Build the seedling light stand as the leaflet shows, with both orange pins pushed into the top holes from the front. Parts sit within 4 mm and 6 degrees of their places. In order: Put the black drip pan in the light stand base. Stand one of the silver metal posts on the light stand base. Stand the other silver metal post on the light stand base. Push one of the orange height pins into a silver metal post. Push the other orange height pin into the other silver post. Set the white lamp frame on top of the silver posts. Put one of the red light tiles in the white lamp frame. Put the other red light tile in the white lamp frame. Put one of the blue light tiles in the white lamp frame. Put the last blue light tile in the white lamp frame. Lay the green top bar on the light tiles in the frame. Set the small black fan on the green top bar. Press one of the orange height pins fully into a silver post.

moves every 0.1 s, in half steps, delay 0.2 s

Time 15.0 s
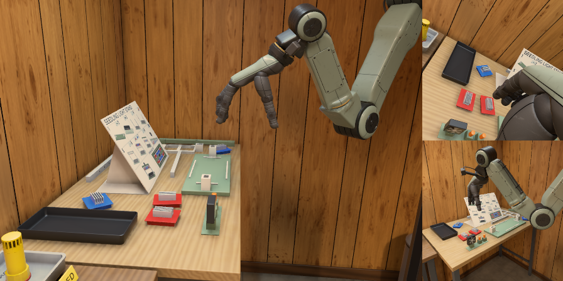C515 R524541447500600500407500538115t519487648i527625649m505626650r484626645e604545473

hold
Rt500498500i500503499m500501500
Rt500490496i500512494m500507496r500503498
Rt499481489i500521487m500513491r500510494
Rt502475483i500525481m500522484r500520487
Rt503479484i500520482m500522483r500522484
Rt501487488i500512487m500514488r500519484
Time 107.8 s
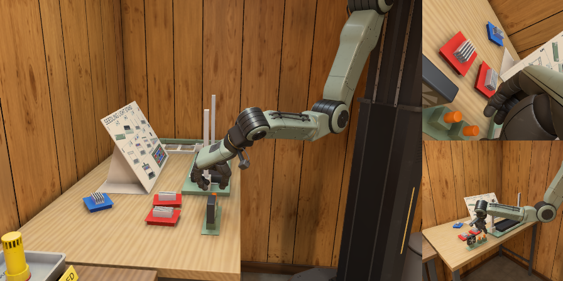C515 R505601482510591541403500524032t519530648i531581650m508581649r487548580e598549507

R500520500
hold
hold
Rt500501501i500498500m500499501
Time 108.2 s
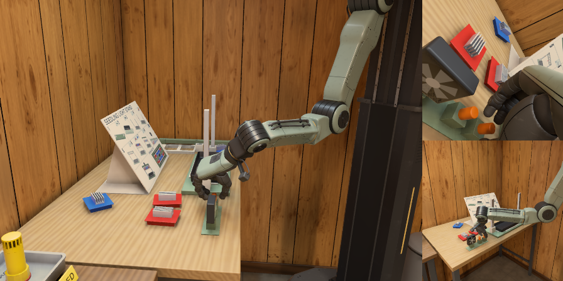C515 R505607482510591541403500524032t519530648i531581650m508581649r487548580e598550507

Rt500504500i500495500m500496500
Rt500505500i500495500
Rt500505500i500495500m500495500
Rt500504500i500495500m500496500
Rt500504500i500495500m500496500
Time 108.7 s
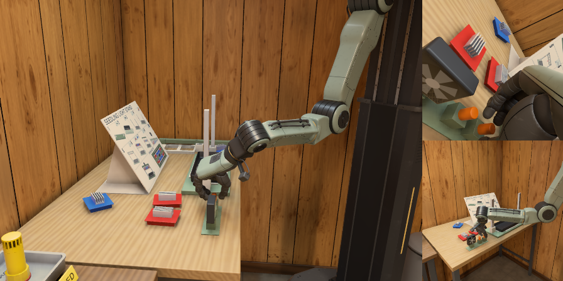C515 R505607482510591541403500524024t519534649i531577650m508578649r487548580e598550507

Rt500504500i500495500m500495500
Rt500504500i500494500m500495500
Rt500504500i500494500m500495500
Rt500505500i500496500m500495500
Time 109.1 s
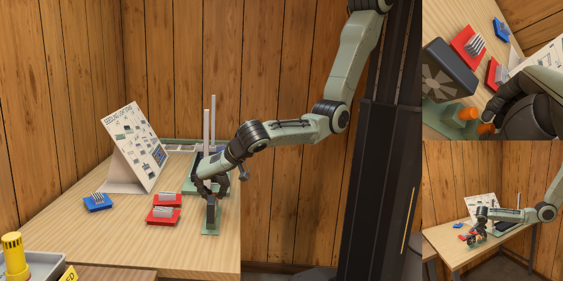C515 R505607482510591541403500524014t519539649i531571650m508572650r487548580e598550507

Rt500500499i500500499m500495500
Rt500500499m500495500
Rt501506499i499495499m500499499
Rt501511498i499493499m500499498r500500497
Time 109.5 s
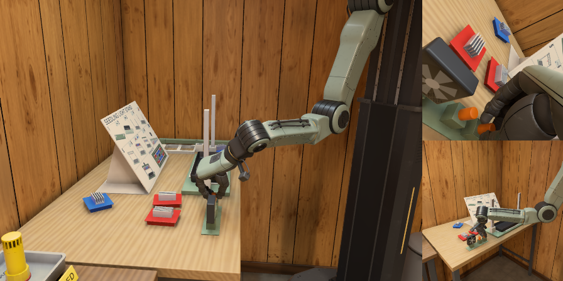C515 R505607482510591541403500524010t519539649i531569650m508567650r487548580e598550507

Rt501508499i499495500m500501499r500500496
Rt501508498i499495499m500498499
Rt501508498i499495498r500500496
Rt501509498i499494498m499496499
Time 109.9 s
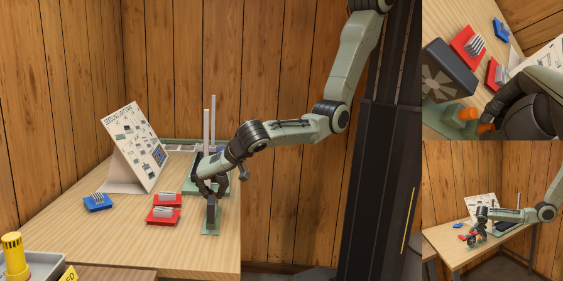C515 R505607482510591541403500524008t519541649i531568651m508568650r487548577e598550507

Rr500500497
R500498500t501509497i499494498m500497498r500501497
R500484500m500497498r500501497
R500468500t501509497r500501497
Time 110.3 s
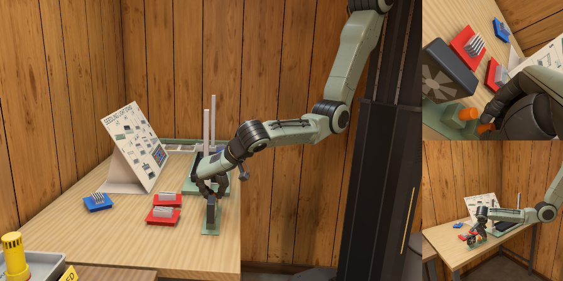C515 R505607482510591541403500524008t519541649i531567651m508567650r487549572e598550507

R500458500r500501497
R503454502502500501500t502510498
R510440503500502510500i498494498r500501498
R520428503500506517500t502510497i498493497r500502499
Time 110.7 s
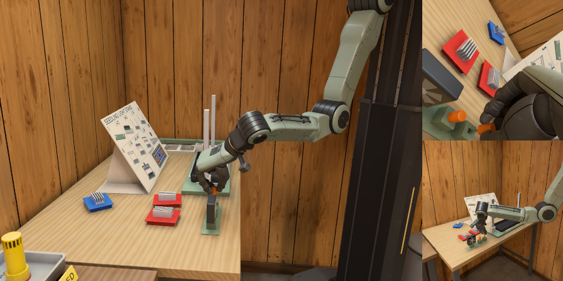C515 R505599482509591541403499524007t519541649i531567651m508567650r487550569e598550507

R531438508499508524500t502511497m500496498
R537456510499510532500
R539470511497510535500
R536476512497508535500
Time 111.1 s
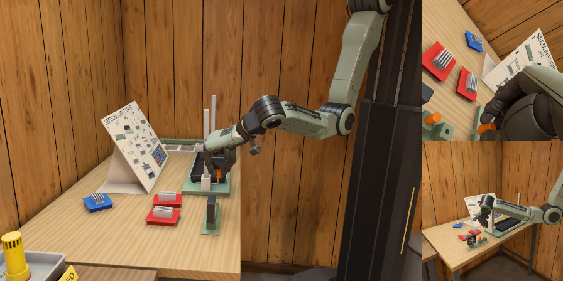C515 R510586483494592539406482529007t519541649i531567650m508567649r487552568e607553511

R533482517497506535500
R530484517495506536500
R529486519494506535500
R526488519494504535500
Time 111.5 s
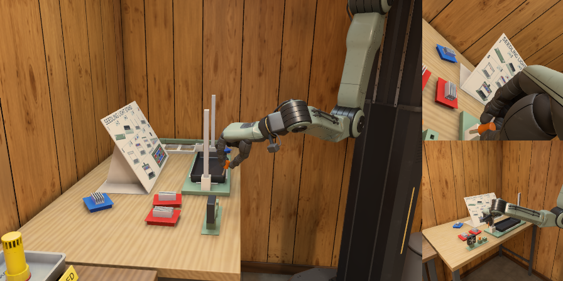C515 R517580486471588537416458535007t519541649i531567650m508567649r487552568e619556520

R525490521494504535500
R523492519494504535500
R522492521497502535500
R522492521498502536500
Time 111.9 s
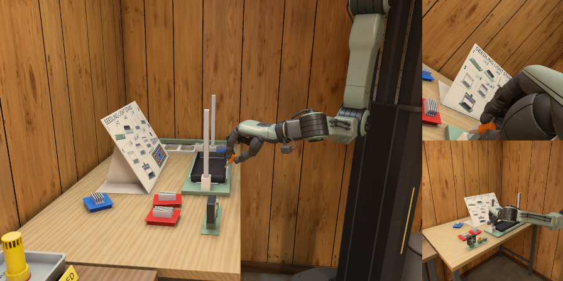C515 R521577490449579534431439540007t519541649i531567650m508567649r487552568e628557529

R522494521498504536500
R520494520498504536500
R519492521501504536500
R517492525501504536500
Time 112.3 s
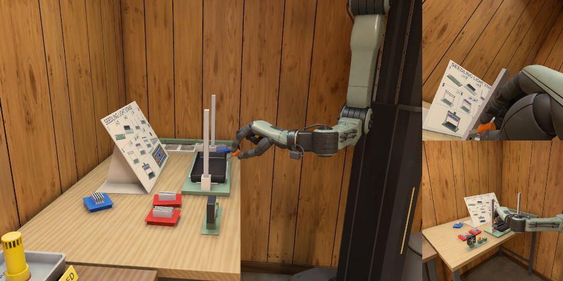C515 R525575495430563534451423542007t519541649i531567650m508567649r487552568e633557536

R513494527498504536500t503511497i498491497m500497499
R509492529497506535500
R506492532495506534500
R498492536494504535500
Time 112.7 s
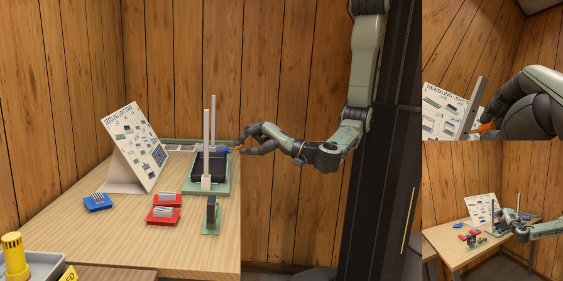C515 R528572501417542536475414544007t519541649i531567650m508567650r487552568e635557538

R481492539492504534500
R465492537493506530500
R455494527496504519500
R453498513498502509500
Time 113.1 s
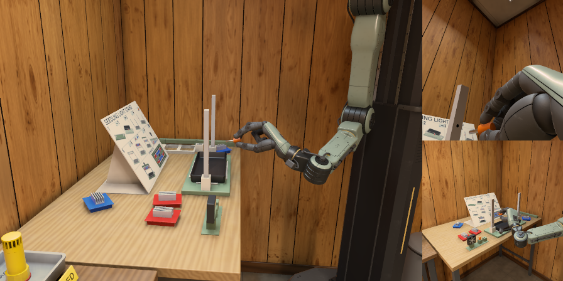C515 R524569509410521537499413549007t519541649i531567650m508567650r487552568e633557535

R472498504
hold
R500500500
R500500500
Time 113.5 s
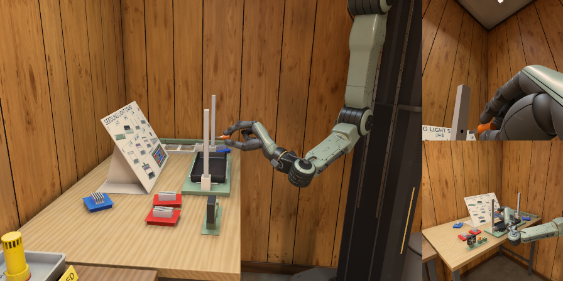C515 R518568511409518538503413549007t519541649i531567650m508567650r487552568e630557532

R498500499499500502500
R494502501499498504500
R488502503501498508500
R485502504500498510500
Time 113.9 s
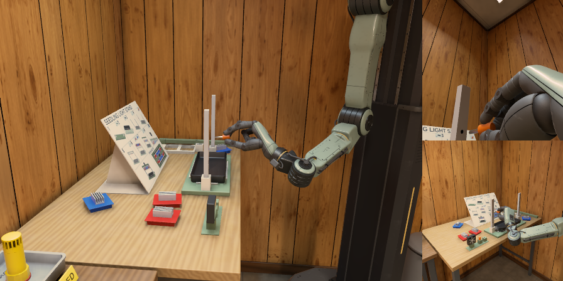C515 R517569511409517537504413550007t519541649i531567650m508567650r487552568e630557531

R489502502501498508500
R493500500501498506500
R497500500
hold
